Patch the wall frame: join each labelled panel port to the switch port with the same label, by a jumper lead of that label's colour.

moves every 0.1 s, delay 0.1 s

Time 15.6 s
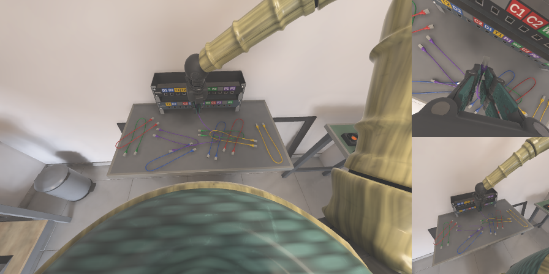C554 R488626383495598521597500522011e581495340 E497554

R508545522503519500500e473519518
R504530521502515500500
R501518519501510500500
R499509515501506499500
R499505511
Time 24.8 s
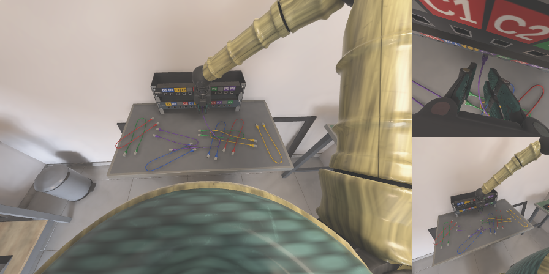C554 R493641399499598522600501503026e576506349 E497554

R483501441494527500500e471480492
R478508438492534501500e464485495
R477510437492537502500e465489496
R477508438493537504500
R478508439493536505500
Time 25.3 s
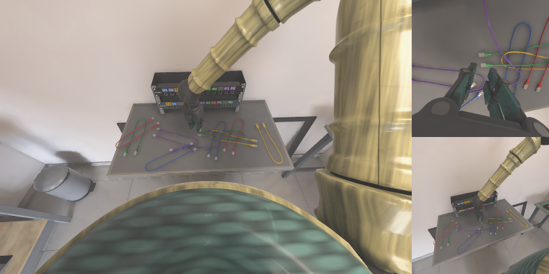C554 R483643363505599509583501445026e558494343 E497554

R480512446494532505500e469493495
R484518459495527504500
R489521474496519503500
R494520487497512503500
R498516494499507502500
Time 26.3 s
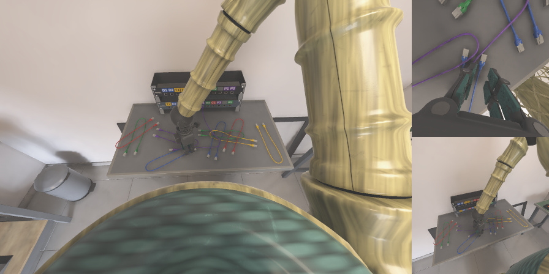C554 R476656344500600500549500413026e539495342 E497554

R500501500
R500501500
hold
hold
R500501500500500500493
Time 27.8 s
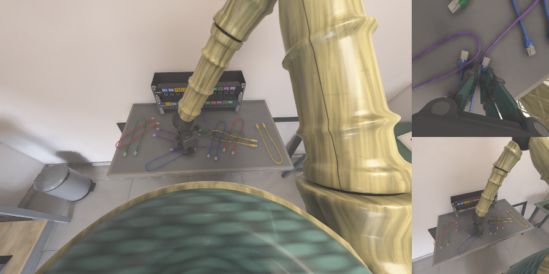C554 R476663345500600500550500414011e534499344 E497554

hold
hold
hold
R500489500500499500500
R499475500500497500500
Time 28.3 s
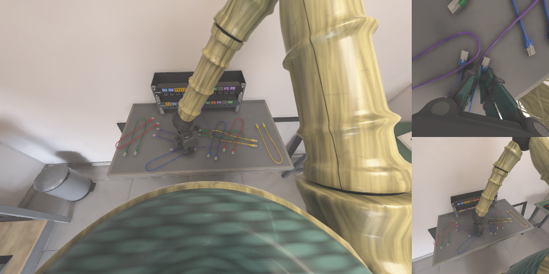C554 R476661345500600500551500414011e536498344 E497554

R495458501500496499500e530481491
R491447502501495499500e535479488
R487440504501494499500e534478486
R484436506500494499500e531479484
R483434506500494499500e527480483
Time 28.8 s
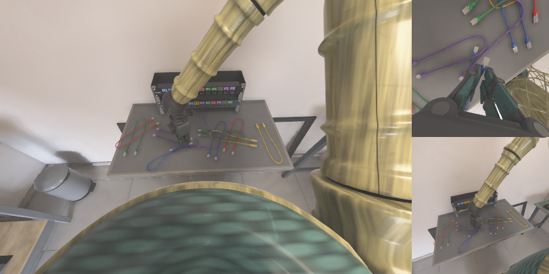C554 R471634347502600502559500419011e552487337 E497554

R483435505500493499500e523483483
R482434506501493499500e519484484
R482434506501494499500e515485484
R482434505501494498500e511485485
R482434505501494498500e508487485
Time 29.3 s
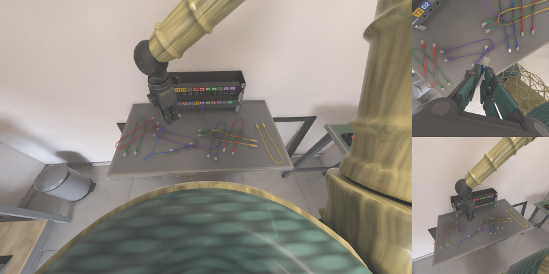C554 R463602349503600503567501426011e560479330 E497554

R482435506501494499500e505487485
R483435506500494499500e502488486
R483434506501494499500e499488487
R482434506501494499500e496489487
R482434505501494499500e493490488
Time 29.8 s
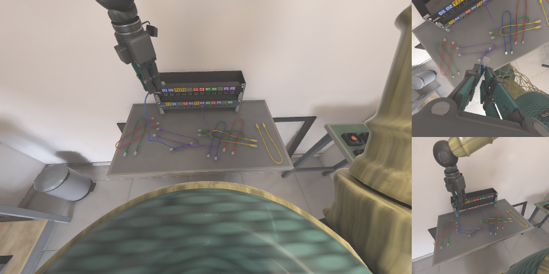C554 R453564352505600506576500435011e563471320 E497554

R482437504501493499500e491491489
R485451500502490498500e491493491
R490472495503487498500e494496495
R500510490503488499500e502501501
R510546487502491499500e508506508
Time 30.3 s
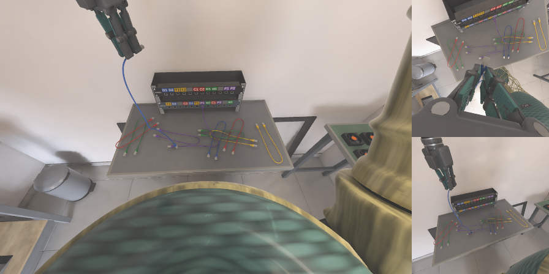C554 R448545351506599510587500450011e561468317 E497554

R515564487501493499500e508510512
R515565488501493499500e506511513
R514564491501493500500e503512514
R515564495501494500500e501514516
R517563505501494500500e500517520
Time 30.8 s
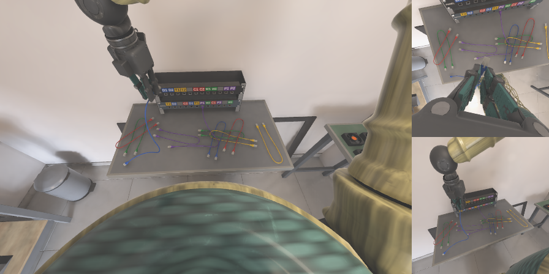C554 R455577346505599513592500461011e563473322 E497554

R518562515501493499500e499520522
R518558525501493499500e500523524
R518555532502494500500e502526525
R518550539502494500500e504527525
R519548544502494500500e504529524
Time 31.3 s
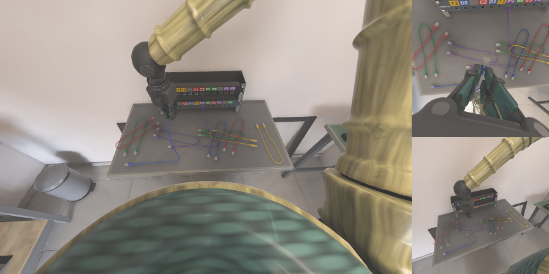C554 R465611360504599516596500473011e563488338 E497554

R518546546502494499500e505530523
R518545547502494499500e505532523
R518545546502494500500e505532522
R517544545502494500500e505531520
R512538541503494500500e502530518
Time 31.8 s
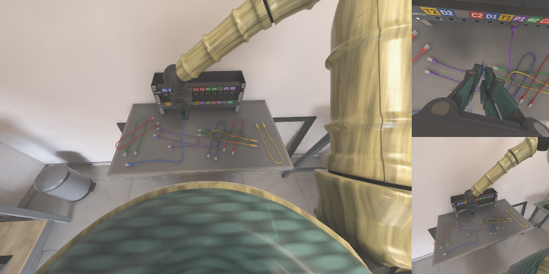C554 R474636384503598518599500485011e565505350 E497554

R507530536503495500500e499526515
R502520528502496500500e497519510
R500513521502497500500e497513507
R499506515502498500500
R499502511501499500500
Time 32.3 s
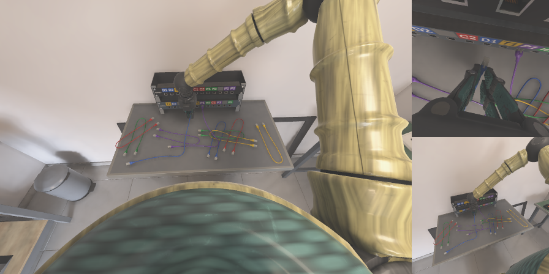C554 R476647397502598521600500492011e565515355 E497554

R499501507
R499500506
R500499504
R500499502
hold
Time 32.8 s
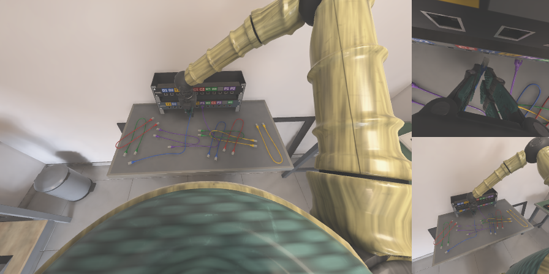C554 R476648400502598521600500492011e564516356 E497554

hold
hold
hold
R499500502
R498500503
R499500503
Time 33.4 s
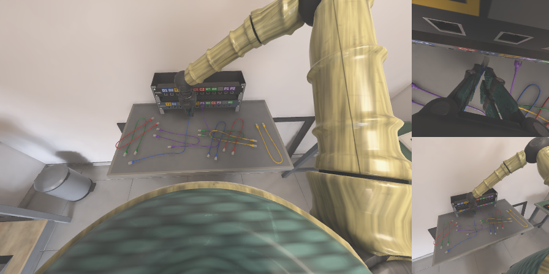C554 R475648401502598521600500492011e564517356 E497554

R500500503
R500499503
R500499503
R500500500
hold
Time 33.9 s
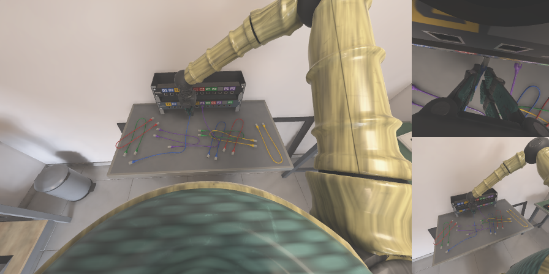C554 R475648402502598521600500492011e564517357 E497554

hold
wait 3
R498501500
R498502500500501501500
R498503500
R498502499
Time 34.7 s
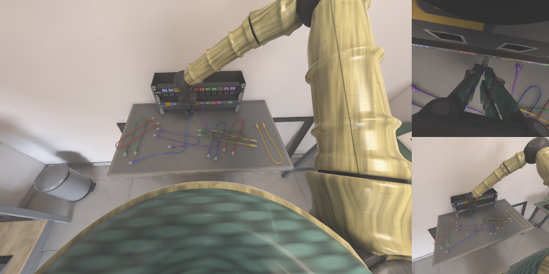C554 R475648402501598521600501491011e564517356 E497554

R498502500
R499501501499499500500
R501500502496496500500
R502498503493492501500
R504497504492490501500
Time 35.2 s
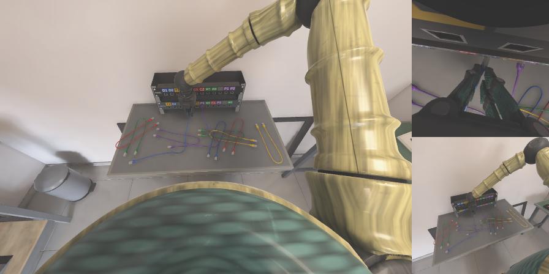C554 R475648402501598519600501493011e564518357 E497554

R504496504493490500500
R503497502496493500500
hold
hold
hold
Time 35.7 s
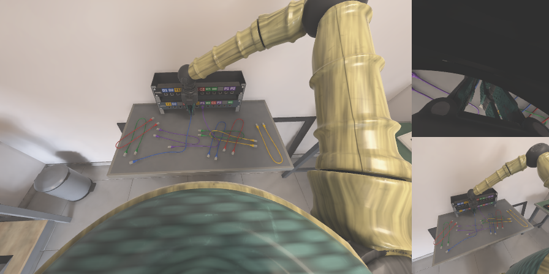C554 R476647403498600509600501506011e571523358 E497554

R500499503503498500500
R501498505505497500500e501496498
R500499506507498501500e500495498
R500500507507500501500
R500500507507500501500
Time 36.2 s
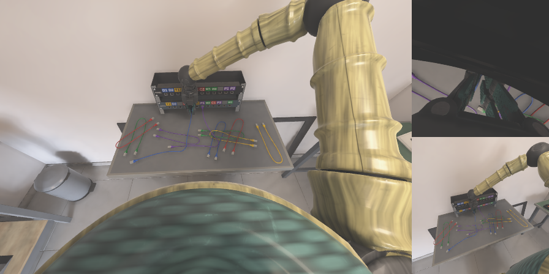C554 R476647404497599515600502508011e570521358 E497554

R500500509506500500500
R500500510505500500500
R500500510
R500500508
R500500506
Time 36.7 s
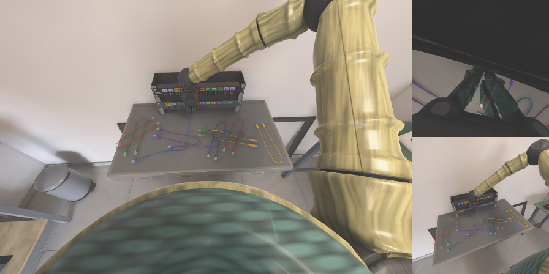C554 R476647406497598521600501509011e569520357 E497554

R500500502
R500500498
R500500497
hold
hold
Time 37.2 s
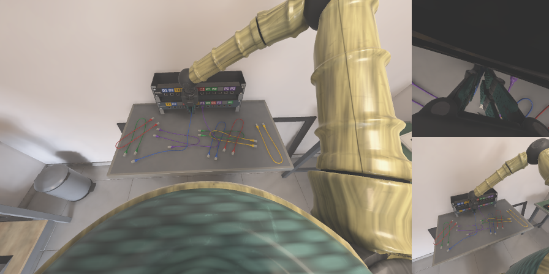C554 R476647405497597522600502509011e569519356 E497554

R500499499
hold
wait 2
R500500500
hold
hold
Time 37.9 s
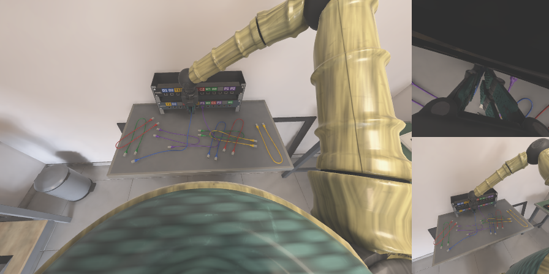C554 R476647405497597522600501509011e569519357 E497554

hold
R500500499500500500510
R500500499500500500508
hold
hold
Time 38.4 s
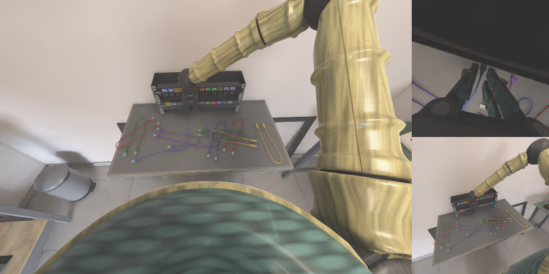C554 R476647405497597522600501509020e569519357 E497554

R500497499
R500487492
R502479483500498500507
R507480470500492500500e518482488
R515488460499483499500e530488489
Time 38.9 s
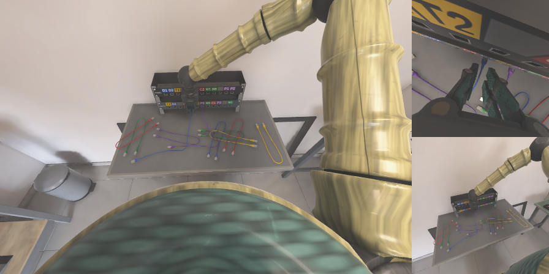C554 R478641398496597522599501514027e573512353 E497554

R524496464498472499500e543499490
R531502472497463499500e552510492
R534505475497458498500e554516492
R533504475497457498500e552516490
R532504475497458497500e549517489
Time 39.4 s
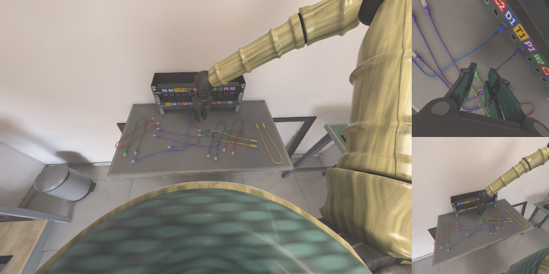C554 R494641382486598512569501572027e598516348 E497554

R533504475498458497500e544517488
R534505475499458497500e541517487
R534505476499458497500e537516487
R533504476499458496500e532513487
R533504475500458496500e530511485
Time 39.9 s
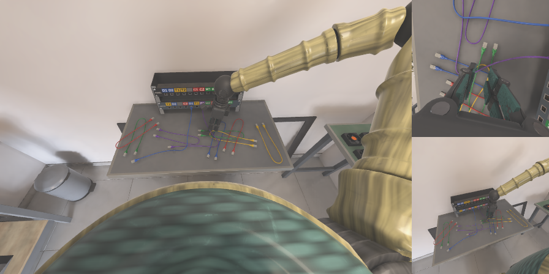C554 R510643370487599500507500600026e616523343 E497554

R533505475501458496500e529509484
R534504475501458497500e527508483
R534504475501458497500e527506482
R532505477502459497500e523507483
R525509481502463497500e518507488
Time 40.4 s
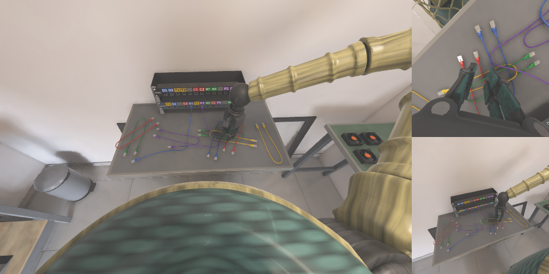C554 R530645356495600495429500570027e635529332 E497554

R518515486502469498500e511509494
R511518492501477499500e504509500
R505518497501484499500e500507504
R502515498501490499500e496507506
R500511499500494499500
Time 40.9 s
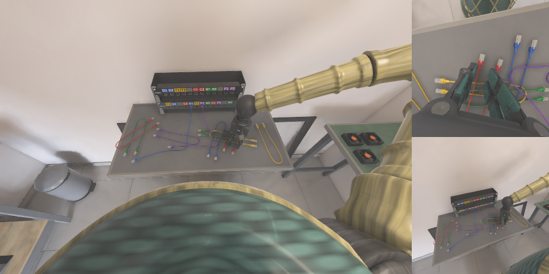C554 R536654352498600496407500537026e638533331 E497554

R500507500500496500500
R499505500500497500500
R499503500
R500502500500499500500
hold
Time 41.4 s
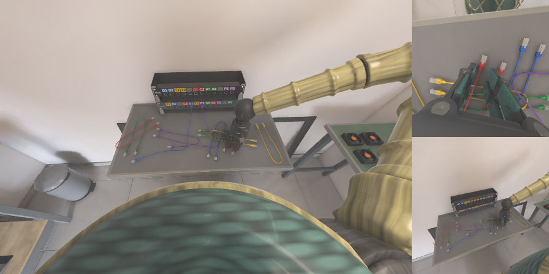C554 R536656352499600496405500533027e637534333 E497554

hold
R499501499501500500493
R500508499
R501516499500501500500
R501518500e498511506
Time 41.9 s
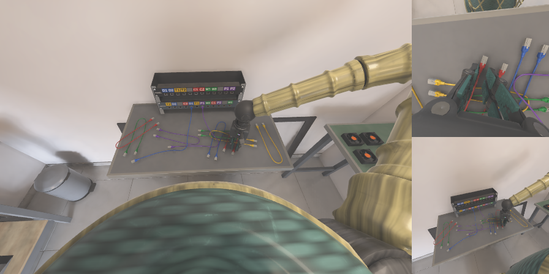C554 R537660352499600497405500533020e636536334 E497554

R500516500500501500500e498511506
R500510499
hold
R500504499500500500481
hold
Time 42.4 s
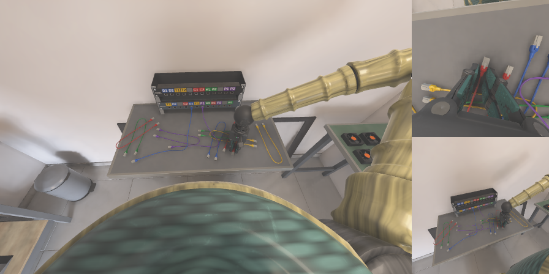C554 R537664352499600498406500533019e636538336 E497554

hold
R499503500
hold
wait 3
R499491500499504501500
R499476500498508501500
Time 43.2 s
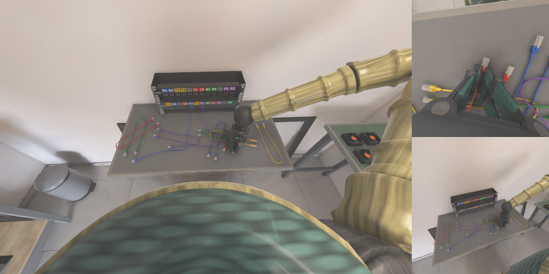C554 R537664352500600498406500534011e636538335 E497554

R499458501498512501500e512482482
R498445501499515501500e513477477
R497437501499516500500e512473475
R496433502498516500500e509471475
R495431503498516501500e507471475
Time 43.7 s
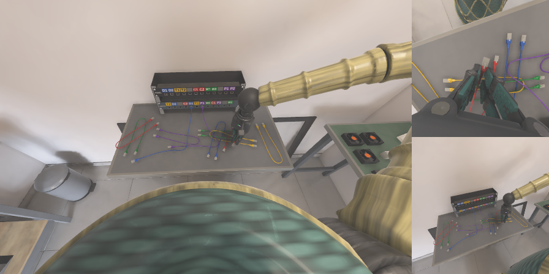C554 R536637352497600496417500556011e642525323 E497554

R495431504499516501500e506472476
R496431503499516500500e504473477
R496431503498516501500e502474477
R495432503498516501500e501475478
R495432503499516501500e499475479
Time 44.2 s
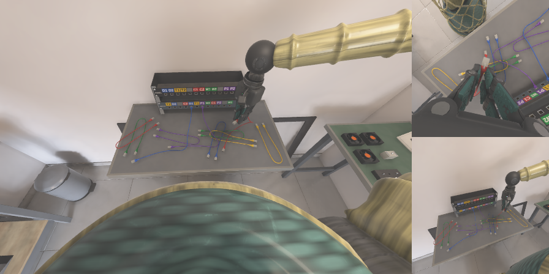C554 R534601354493600495438500578011e645511310 E497554

R495431503499516501500e497475479
R496430503499516501500e495475480
R496431503499516501500e494475481
R495432503499516501500e491475483
R495432503499516501500e489475483
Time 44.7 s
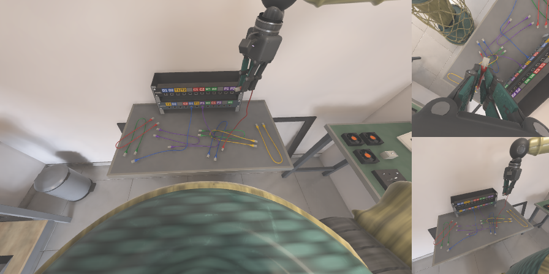C554 R532564356490599496464500593011e643498299 E497554

R495431504500516501500e488475484
R496431503500516501500e486474484
R496432502499517501500e484474484
R498433499499520501500e485474481
R501442494500524501500e493483483
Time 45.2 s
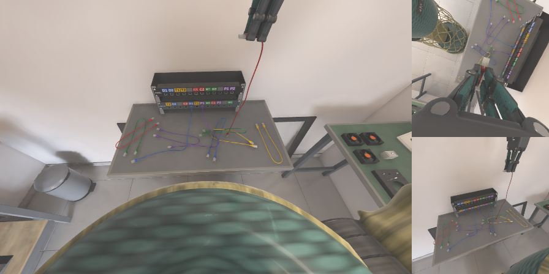C554 R530527357487599499494500600011e636484290 E497554

R509478482501527502500e516510490
R517519471500528502500e537536496
R521548471500524502500e541543496
R517560477500519502500e534535491
R507565485500518501500e524525492
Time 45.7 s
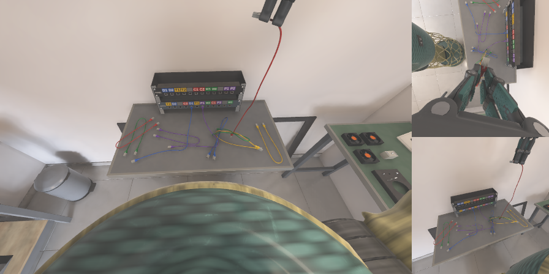C554 R536530346485599507540500592011e650497285 E497554

R499565494500519501500e514517498
R492565507500518501500e503509508
R489563518501517501500e493502518
R485561526501517501500e485497526
R481558530501517501500e478493532
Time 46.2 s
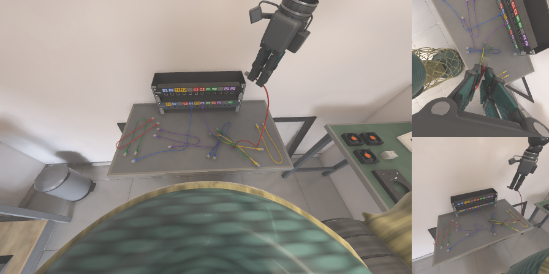C554 R535565348486598512568500574011e651501291 E497554

R479556532502516501500e470487533
R479555533502516501500e465484534
R480556533502516501500e462489538
R481556534502516501500e460495542
R481556534502516501500e458499544
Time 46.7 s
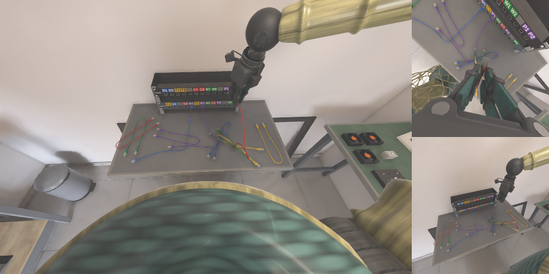C554 R525596365490598518587500550011e632496312 E497554

R480556533502516501500e455503545
R480556532502516501500e453508545
R480556533502516500500e452513544
R481556534502516500500e452518544
R481555533503516500500e454522541
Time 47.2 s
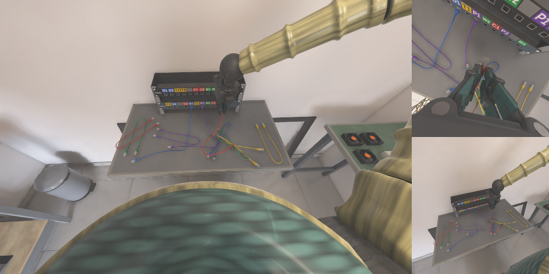C554 R515623380494598521597500524011e612499331 E497554

R485547532503516500500e460522535
R490537530502516500500
R495524526502514500500
R498516521502510500500
R499508516502506500500
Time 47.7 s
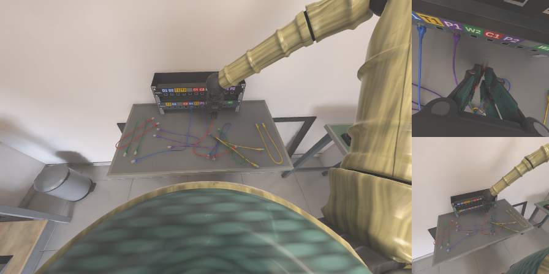C554 R509646396501597525600500496011e592510347 E497554

R499503511501503500500
R499500508
R499500505500501500500e502504501
R500500504
R500500503
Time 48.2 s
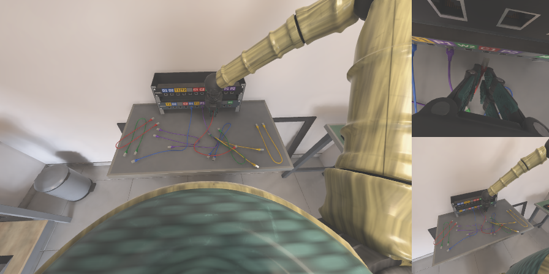C554 R508648402503597526599500489011e589513349 E497554

hold
hold
hold
hold
hold
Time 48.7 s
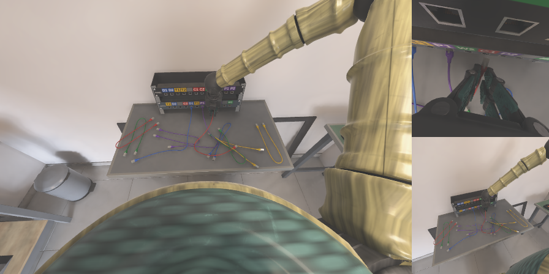C554 R508648403503597526599500489011e589513349 E497554

hold
hold
hold
hold
hold
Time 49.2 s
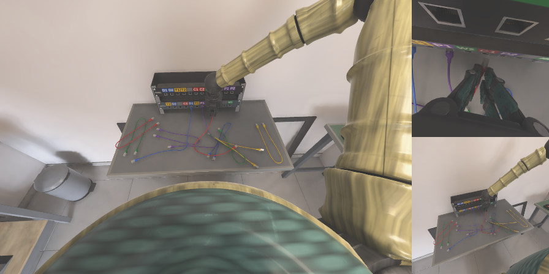C554 R508648403503597526599500489011e589513349 E497554

hold
hold
R499500502500501501500
R498500503
R499500503
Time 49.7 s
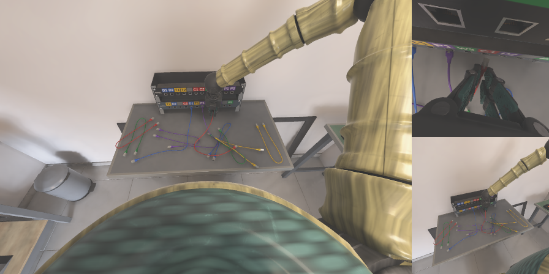C554 R508648403502597526599501488011e589513350 E497554

R500499502
R500499502
R499500503
R499500503
R500500500
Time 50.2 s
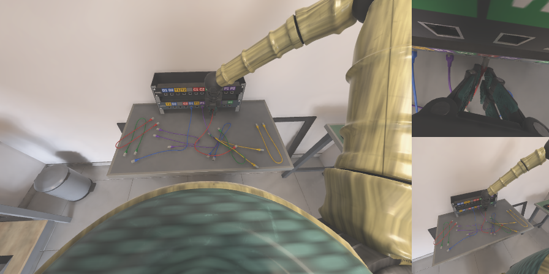C554 R508648404502597526599501488011e589513350 E497554

hold
hold
hold
hold
hold
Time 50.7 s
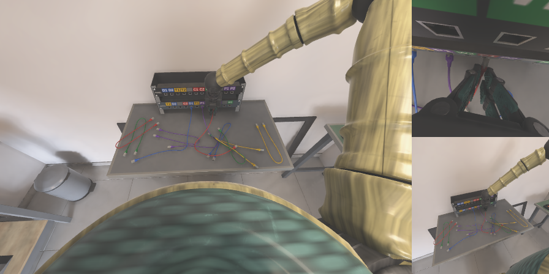C554 R508648404502597526599501488011e589513350 E497554

R498500500
R497501500
R497502500
R498502500
hold
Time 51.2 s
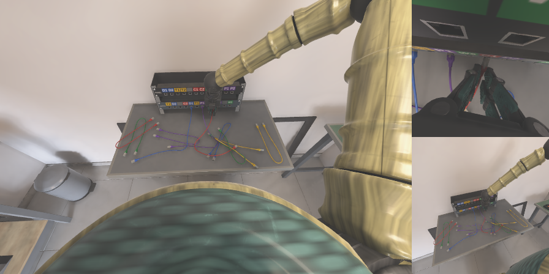C554 R507649404502597526599501488011e588513350 E497554

hold
R500499501497496500500
R502498502493493501500
R503496503490490501500
R504495503490489501500
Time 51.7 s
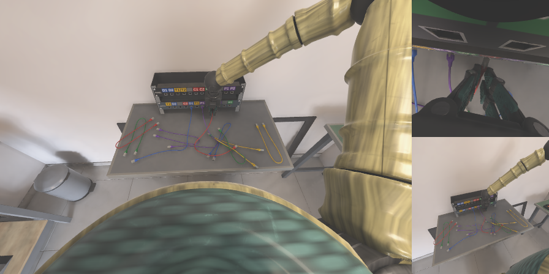C554 R508649405501598522600501492011e590515350 E497554

R502496502493493500500
hold
R499499500
hold
hold
